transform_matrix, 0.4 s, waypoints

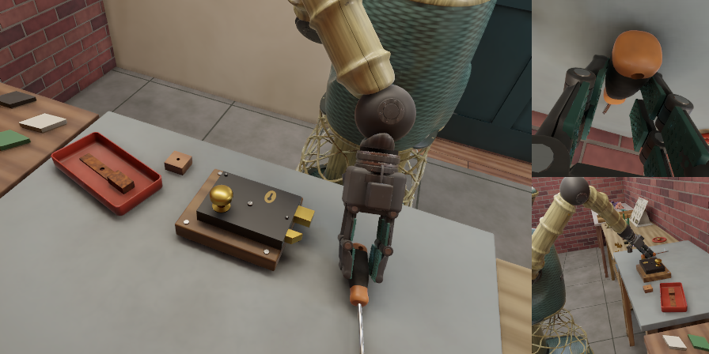R 733 146 43, 59 25 -77, -39 92 0, 32. Camera 1107 143 540, -65 -30 -70, -49 87 8
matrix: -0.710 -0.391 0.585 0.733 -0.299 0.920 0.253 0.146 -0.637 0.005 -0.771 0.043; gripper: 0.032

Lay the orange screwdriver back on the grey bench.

matrix: -0.712 -0.389 0.585 0.733 -0.295 0.921 0.253 0.144 -0.637 0.008 -0.771 0.042; gripper: 0.000
